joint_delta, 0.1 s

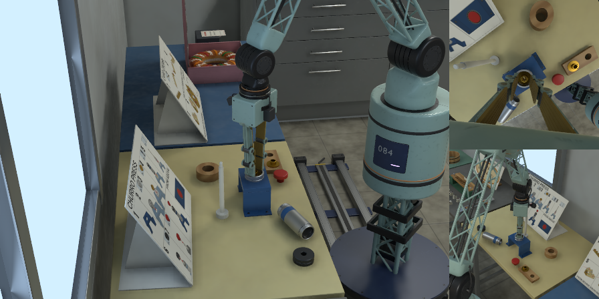R joints 18 33 118 0 29 -110, 661 -203 970, 0 0 -100, -100 -4 0, 34. Torso joints 152. Base. Camera 2008 784 1993, -67 -55 -50, -63 78 -2

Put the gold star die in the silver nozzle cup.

R500500500501500500500 B500500500
